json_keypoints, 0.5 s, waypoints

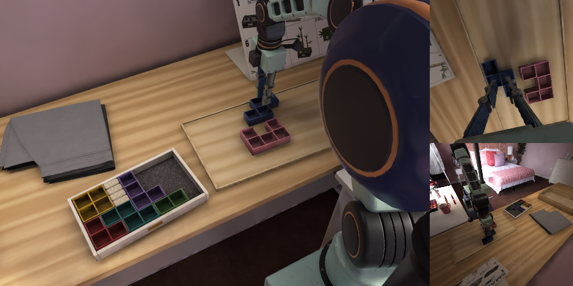R 602 -150 83, 0 0 -100, -100 7 0, 24. Camera -118 366 876, 59 -29 -76, -45 -89 -2
{"arm": {"points": [602.0, -149.8, 203.1, 624.4, -151.6, 83.2, 580.5, -148.5, 83.0]}}

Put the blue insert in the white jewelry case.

{"arm": {"points": [603.6, -147.6, 164.0, 626.5, -149.8, 44.2, 582.6, -146.7, 43.8]}}
